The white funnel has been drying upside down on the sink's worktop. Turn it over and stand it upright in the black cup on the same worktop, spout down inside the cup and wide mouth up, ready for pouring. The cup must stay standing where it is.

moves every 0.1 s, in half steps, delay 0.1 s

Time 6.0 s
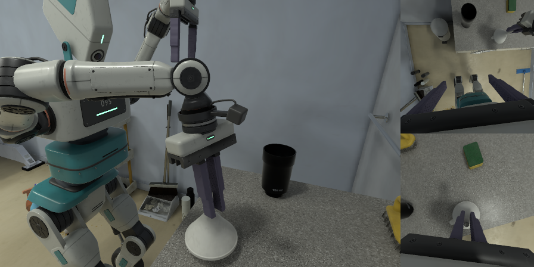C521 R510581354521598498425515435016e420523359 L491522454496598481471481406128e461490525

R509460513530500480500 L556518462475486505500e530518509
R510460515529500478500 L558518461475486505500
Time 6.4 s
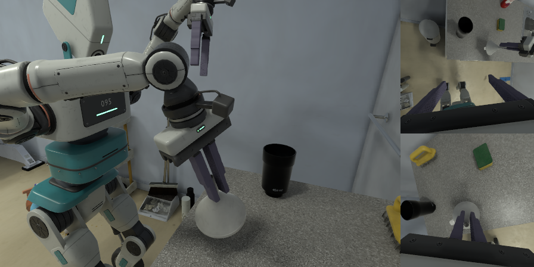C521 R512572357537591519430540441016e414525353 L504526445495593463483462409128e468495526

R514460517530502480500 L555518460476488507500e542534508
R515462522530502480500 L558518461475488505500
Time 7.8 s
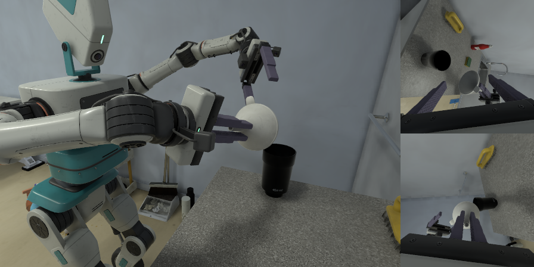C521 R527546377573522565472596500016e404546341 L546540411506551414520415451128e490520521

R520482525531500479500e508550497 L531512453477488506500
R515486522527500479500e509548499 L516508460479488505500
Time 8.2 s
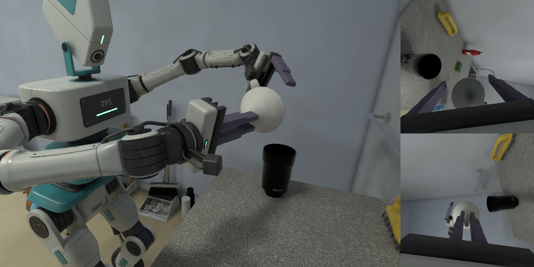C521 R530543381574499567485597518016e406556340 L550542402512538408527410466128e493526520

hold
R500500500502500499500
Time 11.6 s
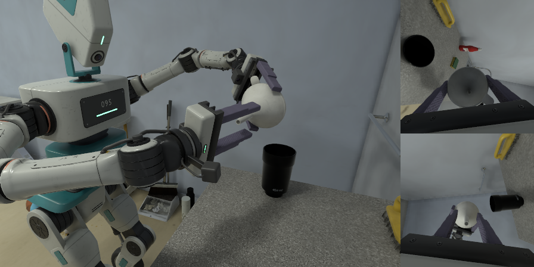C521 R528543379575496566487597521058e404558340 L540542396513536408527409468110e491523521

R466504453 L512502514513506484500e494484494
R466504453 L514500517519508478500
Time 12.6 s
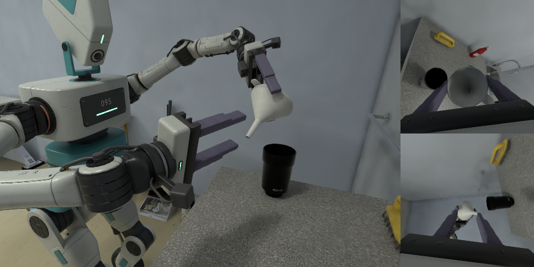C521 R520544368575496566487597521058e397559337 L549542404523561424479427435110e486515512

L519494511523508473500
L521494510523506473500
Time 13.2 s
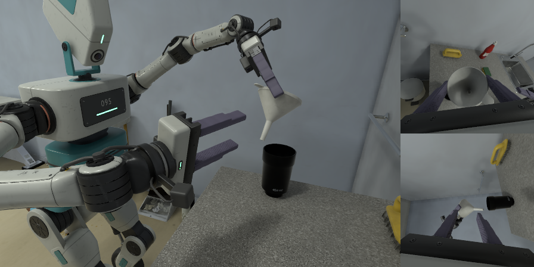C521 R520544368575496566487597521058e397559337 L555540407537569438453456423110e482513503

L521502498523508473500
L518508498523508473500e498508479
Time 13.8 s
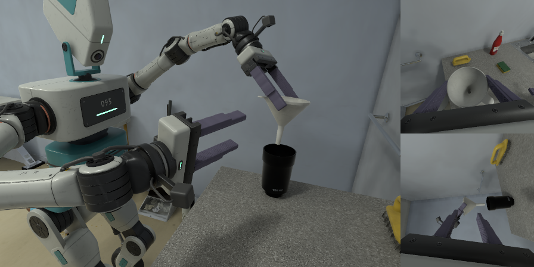C521 R520544368575496566487597521058e397559337 L560542407554569452438494422110e480513498

L501504502509504489500
hold
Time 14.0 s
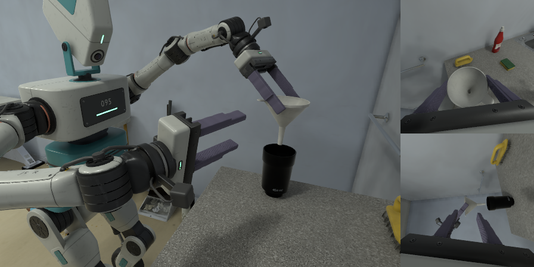C521 R520544368575496566487597521058e397559337 L560543407556569454437500423110e480512498

hold
hold
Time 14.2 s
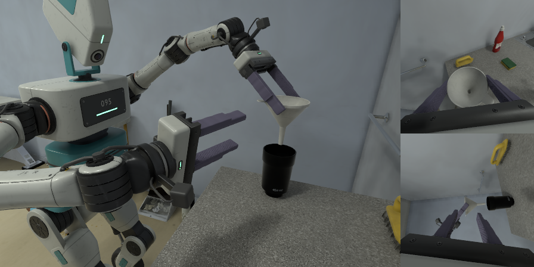C521 R520544368575496566487597521058e397559337 L560543407556568454437500423110e480512498

L500514500
L500532500
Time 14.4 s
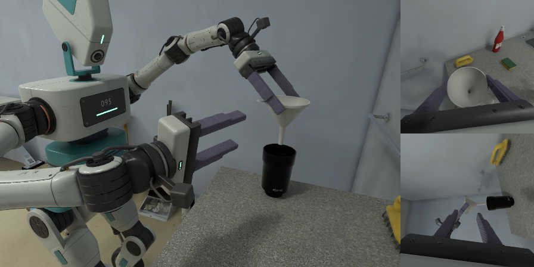C521 R520544368575496566487597521058e397559337 L560544407556569454437500423110e480512499

L500552500
L498568501
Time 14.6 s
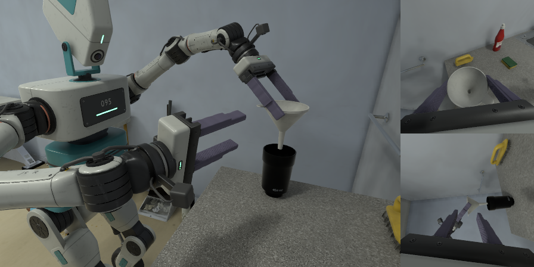C521 R520544368575496567487597521058e397559337 L560549407556568454437500423110e481513500

L501570502e521520520
L500564500
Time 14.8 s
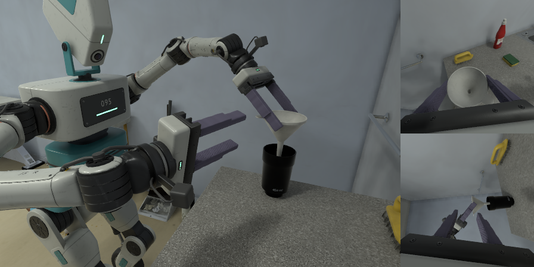C521 R520544368575496567487597521058e397559337 L560557407557568454437500423110e483515503

L500554500
L498546501
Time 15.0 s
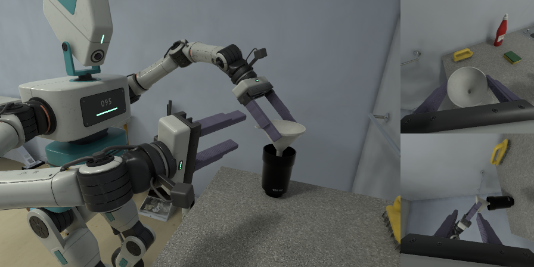C521 R520544368575496566487597521058e397559337 L560564407556568454437500423110e485516503

L498536501
L500528500
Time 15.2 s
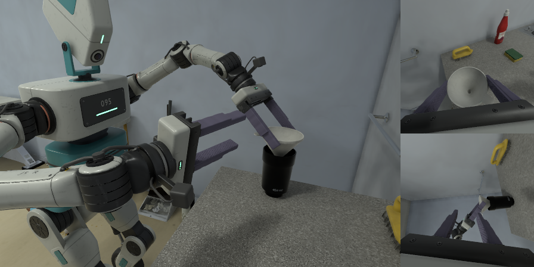C521 R520544368575496566487597521058e397559337 L560568407556568454437500423110e486517504

L500520500
L500512500
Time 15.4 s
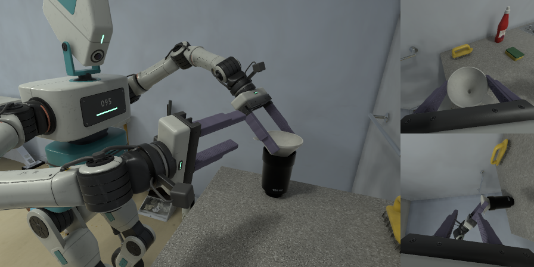C521 R520544368575496566487597521058e397559337 L560570407556568454437500423110e486518504

hold
hold
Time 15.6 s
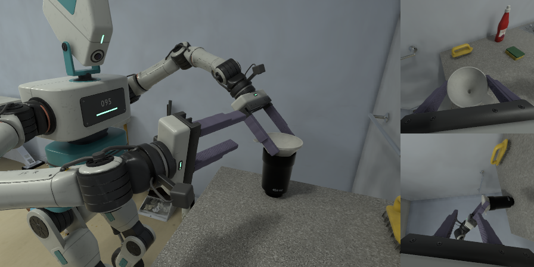C521 R520544368575496566487597521058e397559337 L560571407556568454437500423110e486518504

L500502500500500500518
hold
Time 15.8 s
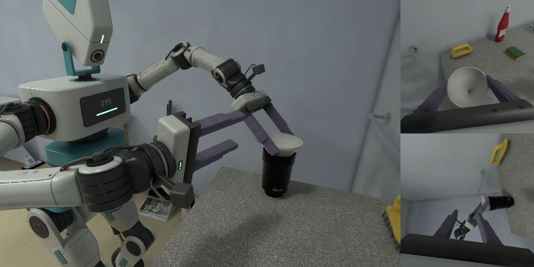C521 R520544368575496566487597521058e397559337 L560571407557568454437500423110e486518504

hold
hold
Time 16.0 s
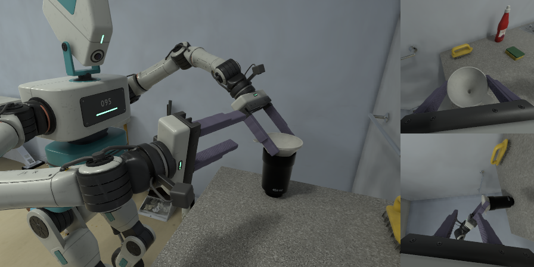C521 R520544368575496566487597521058e397559337 L560571407557568454437500423111e486518504

hold
hold
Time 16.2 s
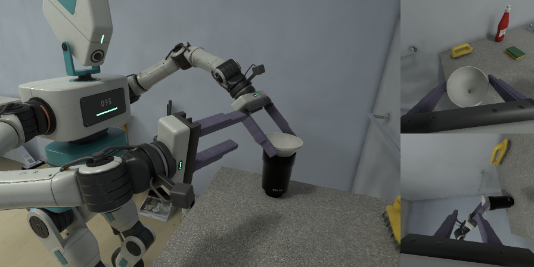C521 R520544368575496566487597521058e397559337 L560571407556568454437500423128e486518504

L500496500
L500484500
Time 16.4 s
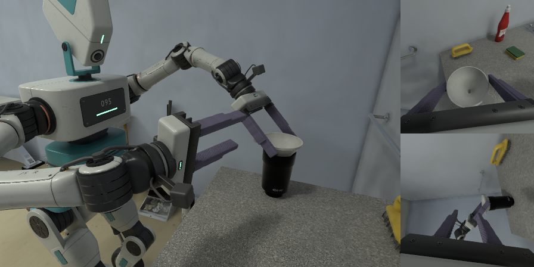C521 R520544368575496566487597521058e397559337 L560571407556568454437500423128e486518504

L500466500
L500436500
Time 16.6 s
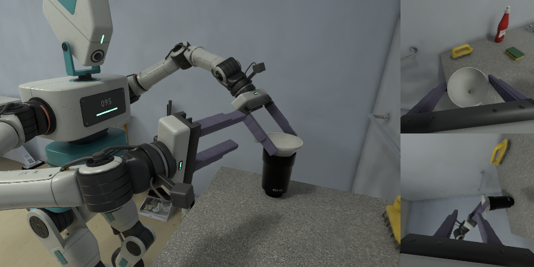C521 R520544368575496566487597521058e397559337 L560567407556568454437500423128e486517504

L500414500
L499412498
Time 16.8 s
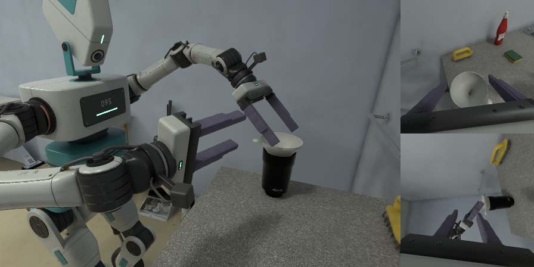C521 R520544368575496566487597521058e397559337 L560558407556568454437500423128e484516503

L499422498
L500444500
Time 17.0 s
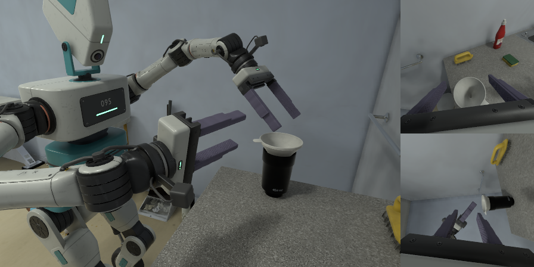C521 R520544368575496566487597521058e397559337 L560549407556569454437500423128e483514501

L500466500
L502484499
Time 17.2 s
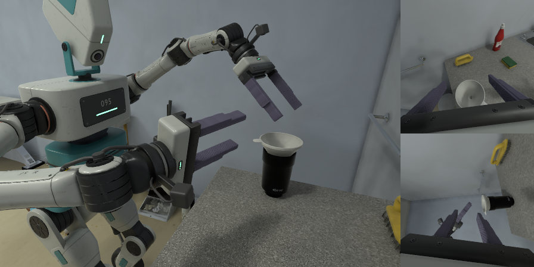C521 R520544368575496566487597521058e397559337 L560545407556569454437500423128e482514500

hold
hold
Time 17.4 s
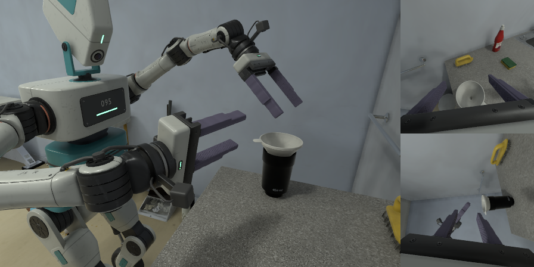C521 R520544368575496566487597521058e397559337 L560544407556568454437500423128e482514500

L500502500
hold
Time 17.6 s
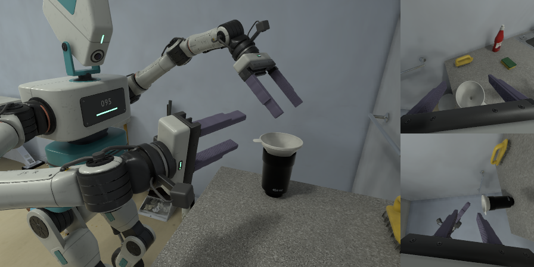C521 R520544368575496566487597521058e397559337 L560545407556568454437500423128e482514500

hold
hold
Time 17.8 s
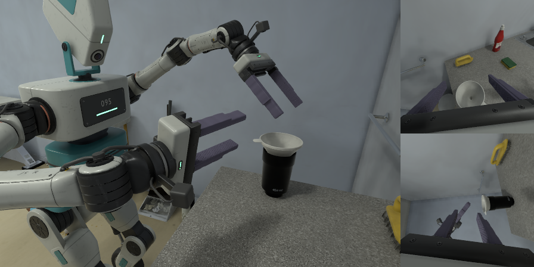C521 R520544368575496566487597521058e397559337 L560545407556568454437500423128e482514500

hold
hold
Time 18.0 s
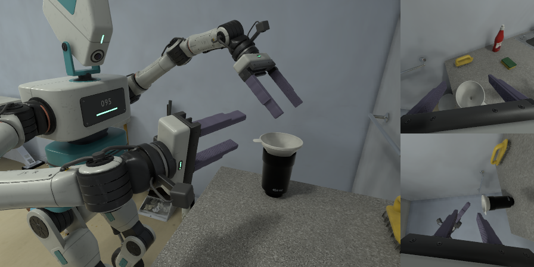C521 R520544368575496566487597521058e397559337 L560545407556568454437500423128e482514500

hold
hold
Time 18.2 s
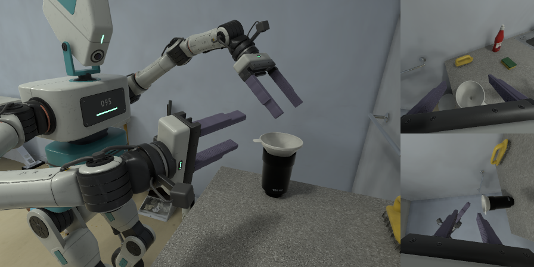C521 R520544368575496566487597521058e397559337 L560545407556568454437500423128e482514500

hold
hold
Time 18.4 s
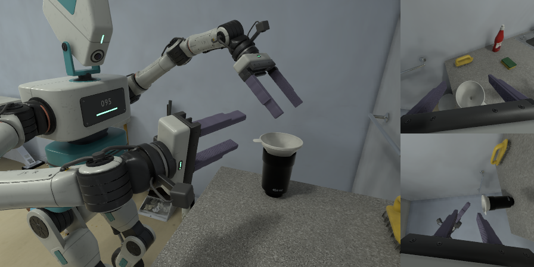C521 R520544368575496566487597521058e397559337 L560545407556568454437500423128e482514500

hold
hold
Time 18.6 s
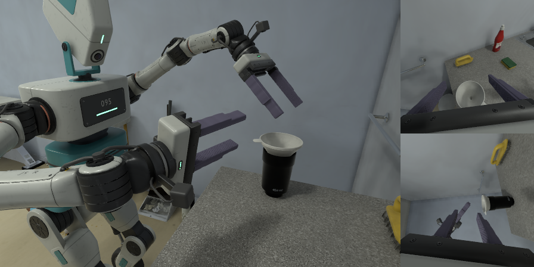C521 R520544368575496566487597521058e397559337 L560545407556568454437500423128e482514500

hold
hold
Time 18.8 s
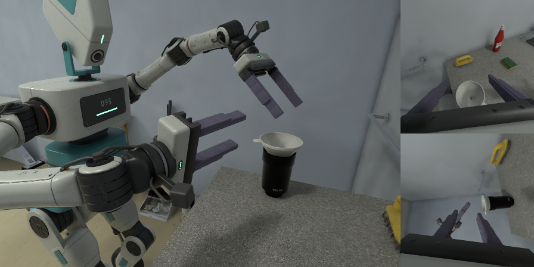C521 R520544368575496566487597521058e397559337 L560545407556568454437500423128e482514500

done
